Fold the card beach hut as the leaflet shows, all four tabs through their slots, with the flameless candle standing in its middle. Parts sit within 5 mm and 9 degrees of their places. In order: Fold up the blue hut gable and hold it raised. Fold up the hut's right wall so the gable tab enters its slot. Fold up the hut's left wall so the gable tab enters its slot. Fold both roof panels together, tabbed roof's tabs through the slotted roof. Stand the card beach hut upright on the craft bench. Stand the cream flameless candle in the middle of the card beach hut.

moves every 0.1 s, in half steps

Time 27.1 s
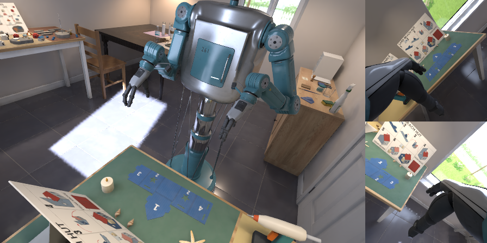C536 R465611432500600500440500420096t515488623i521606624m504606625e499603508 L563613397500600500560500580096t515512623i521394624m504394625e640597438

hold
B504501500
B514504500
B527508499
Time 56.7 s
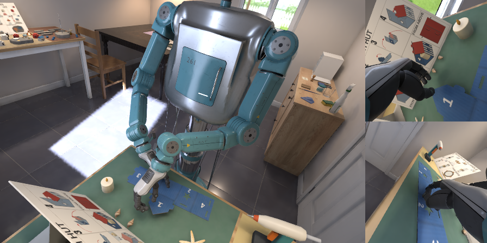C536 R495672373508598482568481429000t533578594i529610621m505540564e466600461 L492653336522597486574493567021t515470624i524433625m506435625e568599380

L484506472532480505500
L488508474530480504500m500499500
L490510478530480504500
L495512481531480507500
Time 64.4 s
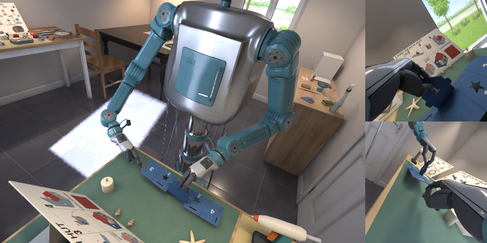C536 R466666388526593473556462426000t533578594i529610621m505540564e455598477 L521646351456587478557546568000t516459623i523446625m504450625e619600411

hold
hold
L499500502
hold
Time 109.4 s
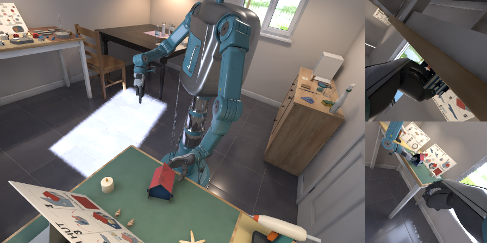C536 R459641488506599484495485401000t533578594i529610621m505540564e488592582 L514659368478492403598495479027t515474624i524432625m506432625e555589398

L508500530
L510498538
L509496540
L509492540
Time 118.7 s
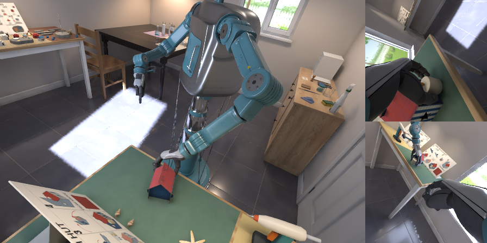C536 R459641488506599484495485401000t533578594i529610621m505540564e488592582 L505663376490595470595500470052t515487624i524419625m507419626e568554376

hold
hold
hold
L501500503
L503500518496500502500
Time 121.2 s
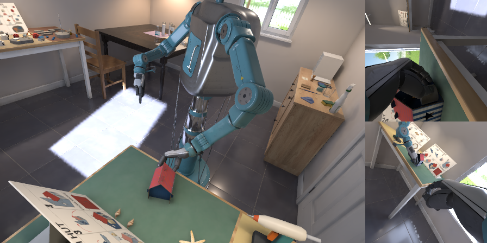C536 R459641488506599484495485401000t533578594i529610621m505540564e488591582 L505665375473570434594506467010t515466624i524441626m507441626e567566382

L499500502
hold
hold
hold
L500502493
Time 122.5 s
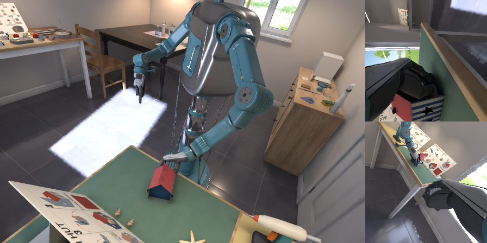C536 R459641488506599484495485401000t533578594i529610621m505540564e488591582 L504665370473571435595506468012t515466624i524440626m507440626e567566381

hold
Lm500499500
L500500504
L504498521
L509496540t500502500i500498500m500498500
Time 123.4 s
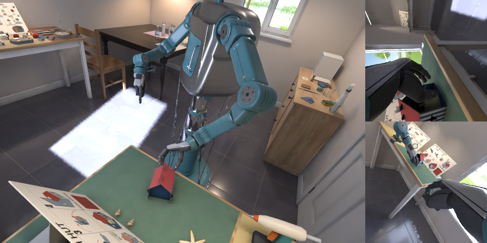C536 R459641488506599484495485401000t533578594i529610621m505540564e488591582 L507660383474571435595506468039t515480625i524426626m507426626e569563380

L516450547
L513464536
L507480520
hold
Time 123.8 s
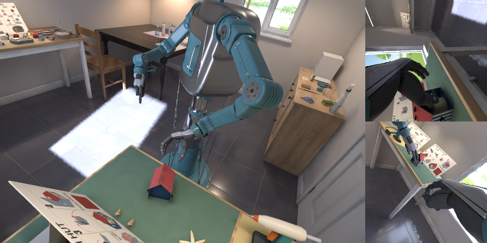C536 R459641488506599484495485401000t533578594i529610621m505540564e488591582 L510652391474571435595506468059t515490624i524416626m507416626e571559379

hold
hold
hold
hold
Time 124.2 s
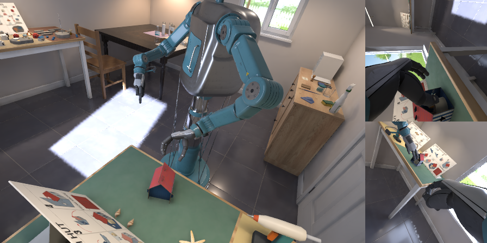C536 R459641488506599484495485401000t533578594i529610621m505540564e488591582 L510652391473571435595506468060t515490624i524416626m507416626e571559379

hold
hold
hold
hold
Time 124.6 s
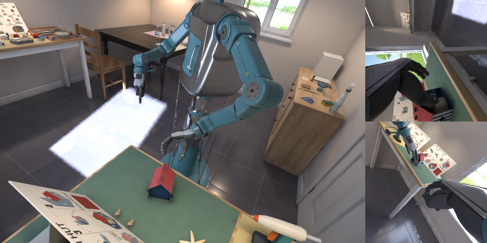C536 R459641488506599484495485401000t533578594i529610621m505540564e488591582 L510652391473571435595506468060t515490624i524416626m507416626e571559379

done
